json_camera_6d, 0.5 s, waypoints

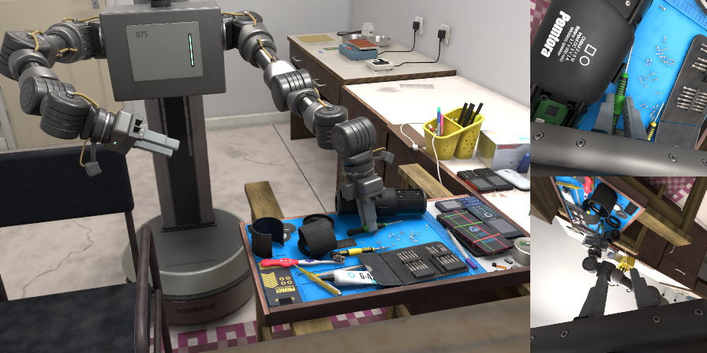R -197 -60 969, 88 27 40, -46 24 85, 34. L 236 108 1066, 23 93 30, 31 22 -93, 15. Camera 611, -3 -89 -46
{"right": {"position": [-0.197, -0.060, 0.969], "rotation": [-0.134, 0.932, -0.337, -0.463, 0.242, 0.852], "gripper": 0.034}, "left": {"position": [0.236, 0.108, 1.066], "rotation": [0.924, -0.303, 0.232, 0.306, 0.222, -0.926], "gripper": 0.015}}

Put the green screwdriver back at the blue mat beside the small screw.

{"right": {"position": [-0.196, -0.059, 0.969], "rotation": [-0.134, 0.932, -0.338, -0.462, 0.243, 0.853], "gripper": 0.034}, "left": {"position": [0.236, 0.109, 1.066], "rotation": [0.924, -0.305, 0.233, 0.306, 0.221, -0.926], "gripper": 0.030}}
